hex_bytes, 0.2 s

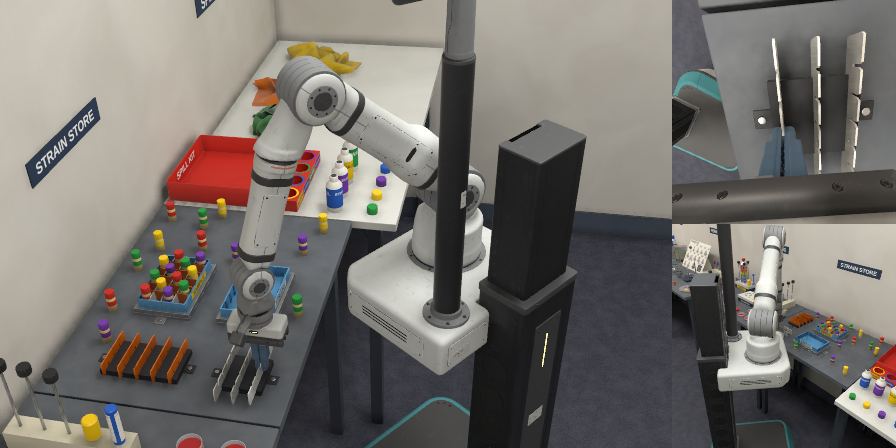R -195 1156 1182, 0 100 1, -98 -1 21, 1. Base. Camera 1190, -2 57 82, 100 4 0

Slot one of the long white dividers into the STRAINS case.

7F580672E800800800FFF800800800
